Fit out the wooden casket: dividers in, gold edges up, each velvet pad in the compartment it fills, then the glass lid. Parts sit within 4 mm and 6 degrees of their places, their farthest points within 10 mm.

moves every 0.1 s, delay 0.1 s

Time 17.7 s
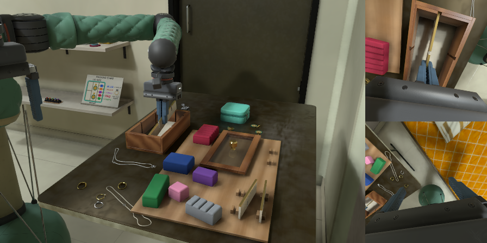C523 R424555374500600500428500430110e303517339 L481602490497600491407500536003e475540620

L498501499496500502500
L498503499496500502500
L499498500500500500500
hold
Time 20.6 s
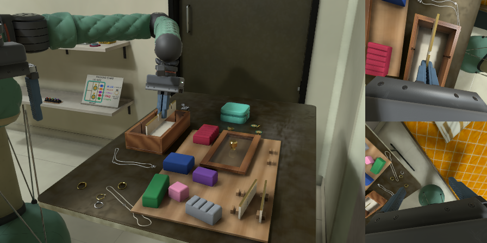C523 R424555374500600500428500430110e303517339 L481597489489596473407500536003e469539629

L499502501
hold
L499499500
hold
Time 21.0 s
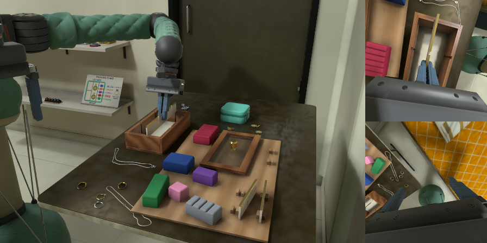C523 R424555374500600500428500430110e303517339 L481599489489595472407500536003e469540630

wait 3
L498500500
L498502500499501500500
L499504500
L499504501
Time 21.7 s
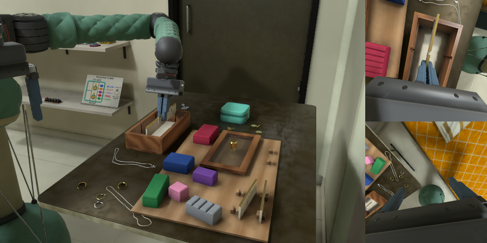C523 R424555374500600500428500430110e303517339 L481600489489595471407500537003e469540630

L499503500
L499503500
L499503500
L499503500
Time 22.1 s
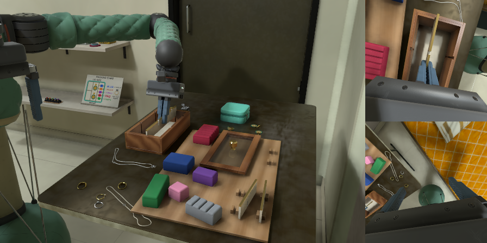C523 R424555374500600500428500430110e303517339 L481602489488595471407500537003e469540630

L499503500
L498504500
L498504500
L499503500
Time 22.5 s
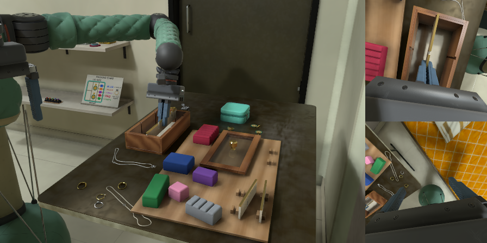C523 R424555374500600500428500430110e303517339 L481605489488595471407500537003e469541630

L499503500
L499503500
L499503500
L499503500
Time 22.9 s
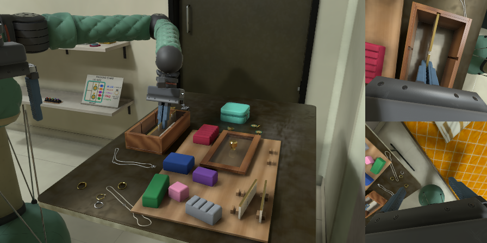C523 R424555374500600500428500430110e303517339 L481607489488595471407500537003e469541629

hold
hold
hold
L499499500500500500513
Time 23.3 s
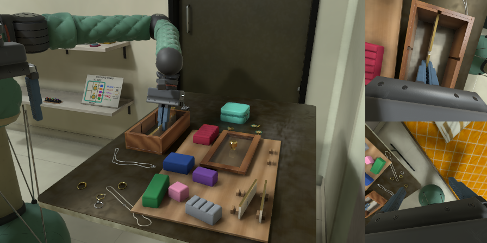C523 R424555374500600500428500430110e303517339 L481608489488595471407500537003e469541629

hold
hold
hold
L499493501502500499500
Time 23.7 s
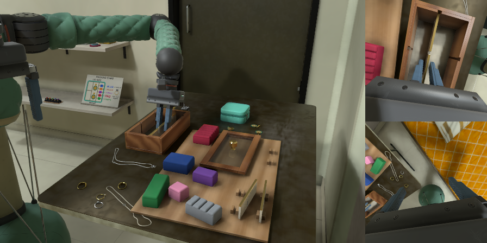C523 R424555374500600500428500430110e303517339 L481608489488595471407500537016e469541629

L499484501504500498500
L501475498506500497504
L503469494507500497500
L509471483507501497500
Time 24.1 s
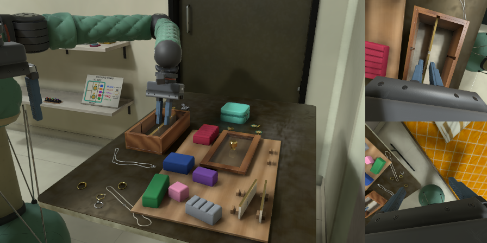C523 R424555374500600500428500430110e303517339 L482601489491597477407500537016e470540627

Re505502501 L518479469507502497500e527496453
L524489458507502497500e531495442
L526494454506502497500
L526497454506502497500
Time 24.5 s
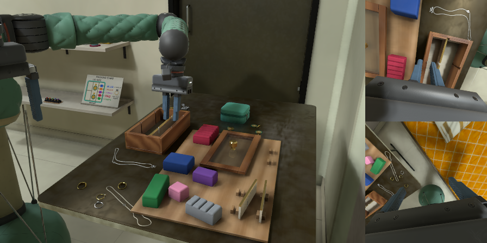C523 R424555373500600500428500430110e303517339 L490594475495599487408500539020e480538611

L527497454506502496500
L526498454507502496500
L526498453507502497500e517498434
L527498452505502497500e513498435
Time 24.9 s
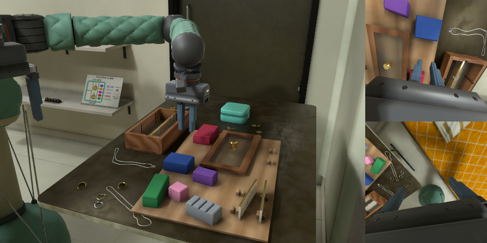C523 R424555374500600500428500430110e303517339 L502594455498600497409500542020e489538586

L527498453e509500441
L526499454500502499500e506502443
L526499453e504503443
L526499452499502499500e501503440
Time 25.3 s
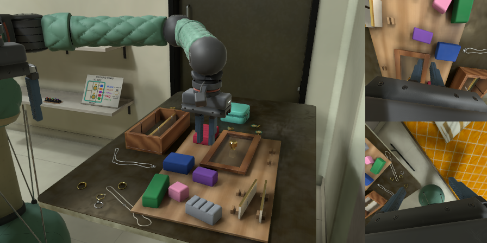C523 R424555374500600500428500430110e303517339 L515593432500600501411500545020e492537556

L526499451500502499500e498503438
L527499451500502499500e496504436
L526500452499502499500e493505436
L524503457499502499500e491505439
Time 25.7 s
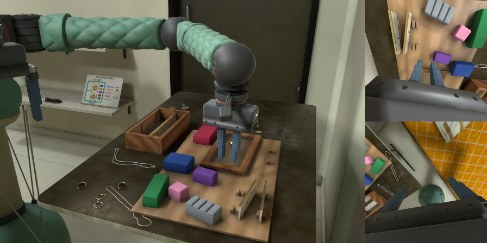C523 R424555373500600500428500430110e303517339 L526594411500600501412500548020e491537533

L521506463499502499500
L515508474
L507510487
L502508497
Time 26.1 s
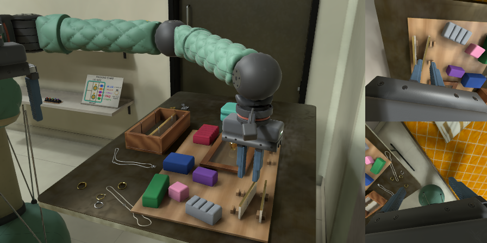C523 R424555374500600500428500430110e303517339 L533597399500600500413500549020e488538519

hold
hold
hold
L499499500
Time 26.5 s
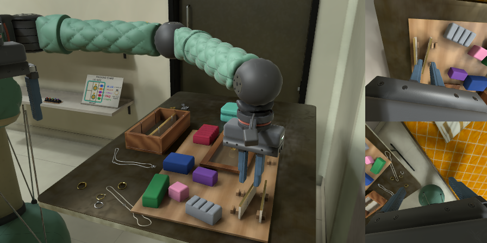C523 R424555374500600500428500430110e303517339 L533598399501600500413501549020e488539518

hold
hold
L499499501
hold
hold
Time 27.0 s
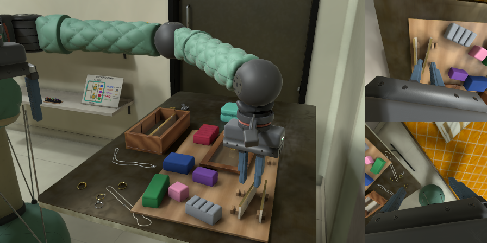C523 R424555374500600500428500430110e303517339 L533599399501600500413501549020e488539518

hold
L499503500
L500508500
L500512500
L499512500
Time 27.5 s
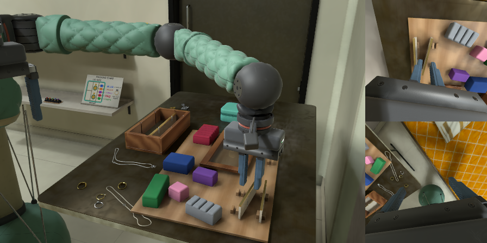C523 R424555374500600500428500430110e303517339 L534602399501600500413501549020e488541518

L498510501
L498505501
L499502501
L499499500
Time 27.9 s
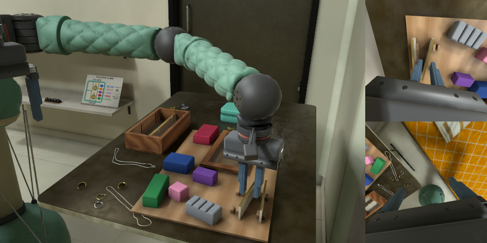C523 R424555374500600500428500430110e303517339 L533606399501600500413501549020e488543518

hold
L499498500500500500480
hold
hold
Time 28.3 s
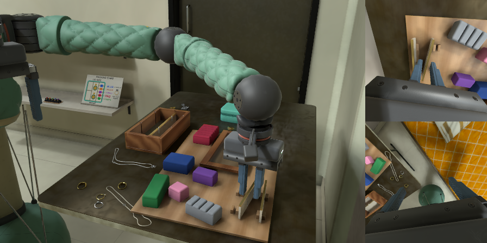C523 R424555374500600500428500430110e303517339 L534606399501600500413501549016e488543518

hold
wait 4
L498497500
hold
hold
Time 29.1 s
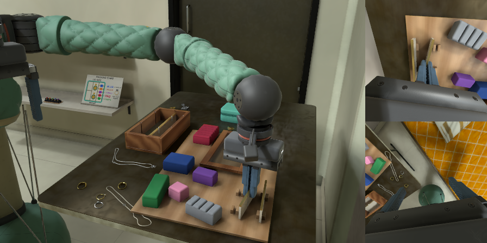C523 R424555374500600500428500430110e303517339 L534606399501600500413501549003e488543518

hold
L499489500
L498479501e498493488
L496466505500498500500e499486495
L493461511500495500500
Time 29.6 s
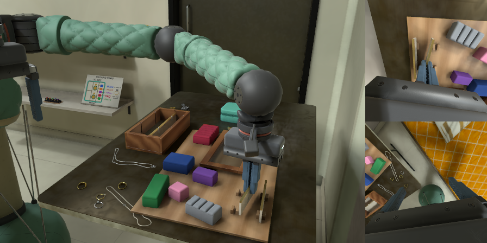C523 R424555374500600500428500430110e303517339 L533601399501600500413500549003e488539519

L488463523500490500500
L483476535500485500500
L481486542500481501500e507500537
Re506505501 L479493544500480501500e506501539
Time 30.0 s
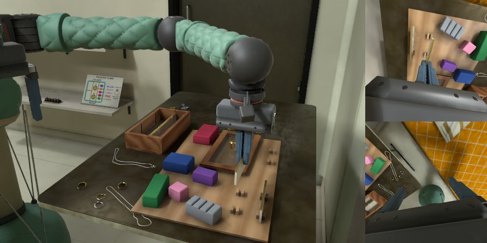C523 R424555374500600500428500430110e303517339 L529589408501600500407501537003e490535530

L479497543500481501500e504502537
L479500542500481501500e502506538
L479497543500480501500e501504537
L478499543501481500500e499504538
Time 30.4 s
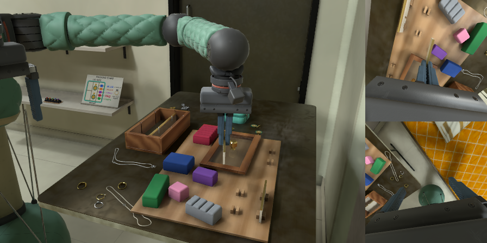C523 R424555374500600500428500430110e303517339 L520588428501600499400501505003e492535555

L478498543501481500500e498503537
L478499543500480501500e497504536
L479499544500480501500e495503539
L479499543500481501500
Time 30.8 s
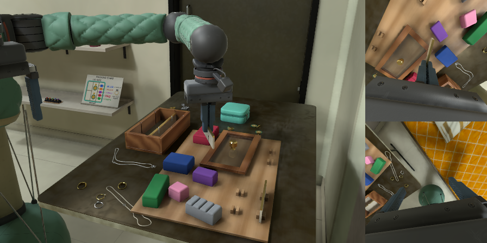C523 R424555374500600500428500430110e303517339 L513588444501600500402501480003e491535570

L479499542500481500500
L479499542500481500500
L479499543501481501500
L479498542501481501500
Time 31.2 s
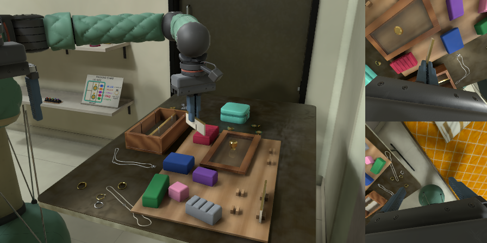C523 R424555374500600500428500430110e303517339 L503588465501600499413501450003e487536593

L479498542500481500500e487500536
L479498543500480500500e485498539
L479498543500480501500
L479499542500481501500
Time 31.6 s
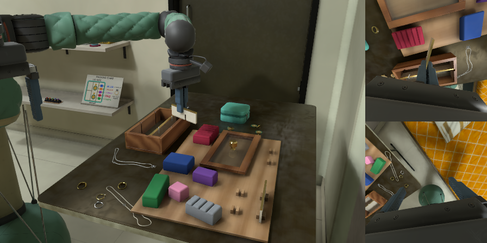C523 R424555374500600500428500430110e303517339 L496588481501600500428500430003e482536607

L479500542500481500500
L480502542500482500500
L482505537500484500500
L485507530501487500500
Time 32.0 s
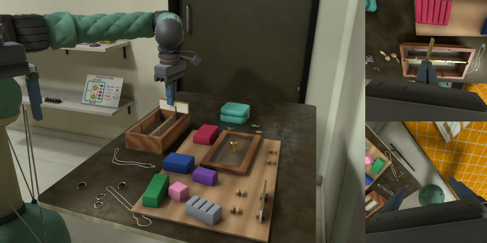C523 R424555374500600500428500430110e303517339 L487589501501600499453500412003e470537628

L490509519501491500500
L495509508500496501500
hold
L499500500500500500500
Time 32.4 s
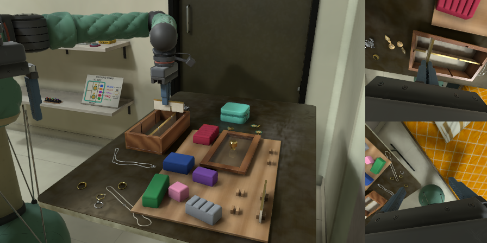C523 R424555374500600500428500430110e303517339 L484593507500600500463500407003e467538633

hold
hold
hold
L499500500
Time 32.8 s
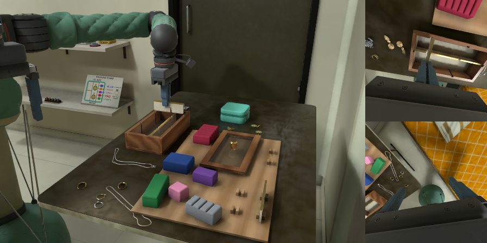C523 R424555374500600500428500430110e303517339 L484593508500600500463500407003e467538633

L498502501
L498503501
L499503500
L499503500
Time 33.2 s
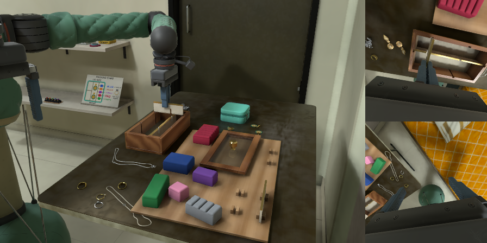C523 R424555374500600500428500430110e303517339 L484595508500600500463500407003e467538633

L499504500
L499504500
L499504500
L499504500
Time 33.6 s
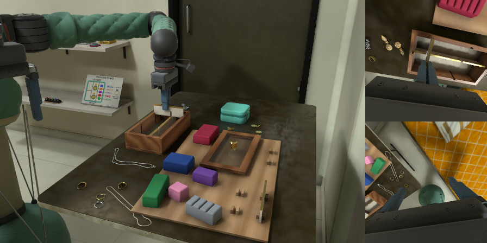C523 R424555374500600500428500430110e303517339 L484597508500600500463500407003e467538633

L499504500
L498504500
L498503500
L499503500
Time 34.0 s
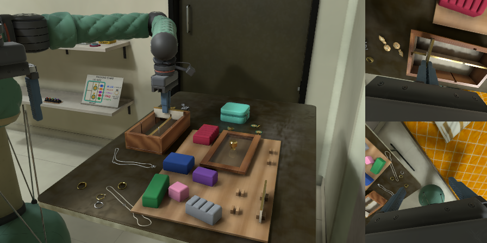C523 R424555374500600500428500430110e303517339 L484599508500600500463500407003e467539633

L499504500
L499504500
L499504500
L499504500
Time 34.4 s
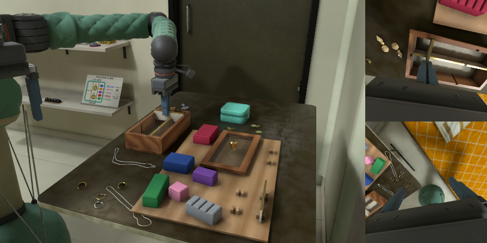C523 R424555374500600500428500430110e303517339 L484602508500600500463500407003e467539633

L499504501
L499504500
L499504500
L498503500
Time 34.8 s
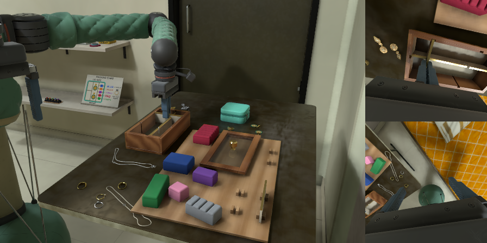C523 R424555374500600500428500430110e303517339 L484604508500600500463500407003e467539633

L498503500
L499501500
hold
hold
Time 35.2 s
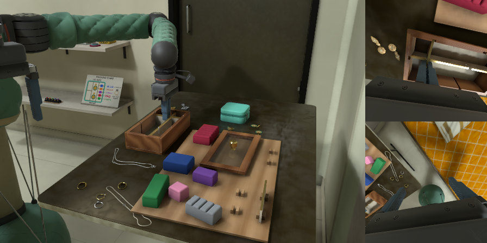C523 R424555374500600500428500430110e303517339 L484606508500600500463500407003e467540633

hold
L499498500500500500513
L499497500
L499489500
L499480499500499500514
L503474490500496500500
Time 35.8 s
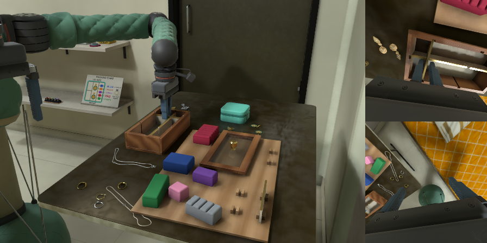C523 R424555374500600500428500430110e303517339 L484602508500600500463500407020e467539633

L509473479500492500500e518496476
L516479466500487500500e526496462
L521488457500482499500e529498453
L522495452500480499500e530500448
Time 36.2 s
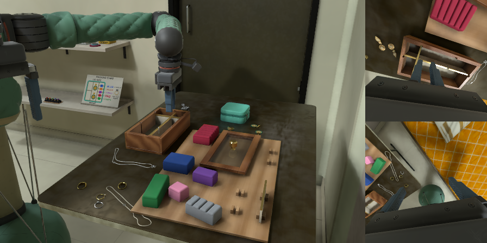C523 R424555374500600500428500430110e303517339 L489594497500600500477500403020e472538625

L522497452500480500500e527500448
L522498453500481500500e524500448
L522498453500481499500e521501448
L522498454500481499500e518501448
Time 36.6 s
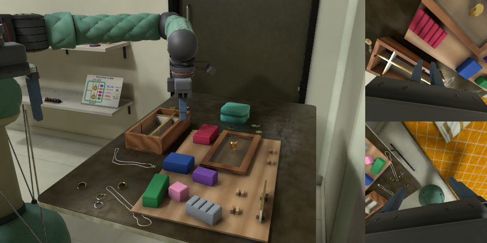C523 R424555374500600500428500430110e303517339 L499594477500600501506501400020e482537605

L522498454499481499500e516501449
L522498454499481499500e514501448
L522497453499481499500e513502446
L522497454500481499500e510503445
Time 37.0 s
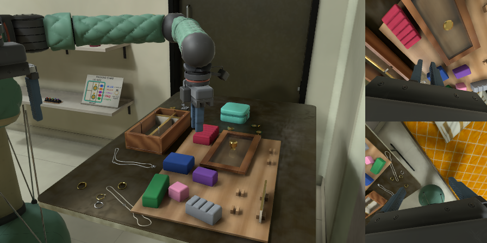C523 R424555374500600500428500430110e303517339 L509594456500600500534500406020e489537584

L522498453500481500500e508502444
L522499454499481500500e506502444
L522498453499480499500e504503443
L522498454500481499500e501503442
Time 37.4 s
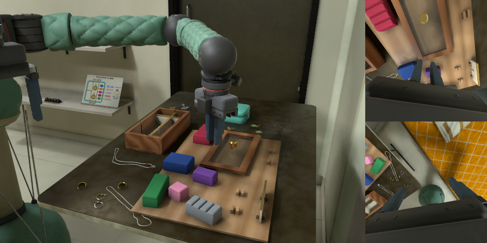C523 R424555373500600500428500430110e303517339 L519594436499600500560501420020e492536563

L522498453500481499500e499502439
L522498453499480499500e497503437
L522497453499480499500e494504436
L523499453500481499500e490506433
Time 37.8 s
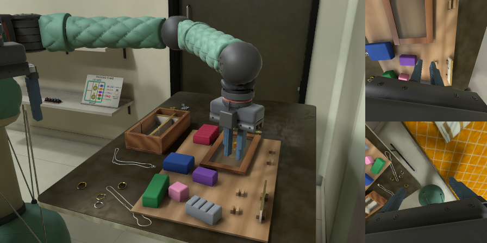C523 R424555374500600500428500430110e303517339 L528594416499600500580501440020e492536541

L522500454500482499500e487506432
L519504459499483499500e485507437
L516507467499486498500
L510509481500491498500
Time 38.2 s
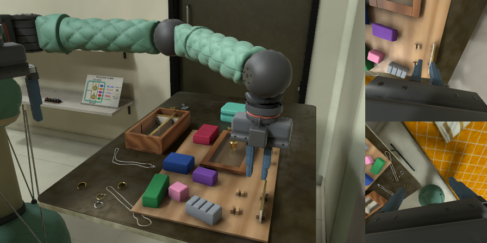C523 R424555373500600500428500430110e303517339 L538596396500600500594500465020e486537512

L504508493500496499500
L501504500
hold
hold
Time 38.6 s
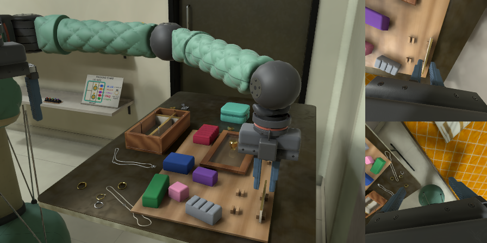C523 R424555374500600500428500430110e303517339 L539599394500600500595500469020e485539509

hold
L499504500
L499509500
L499512501
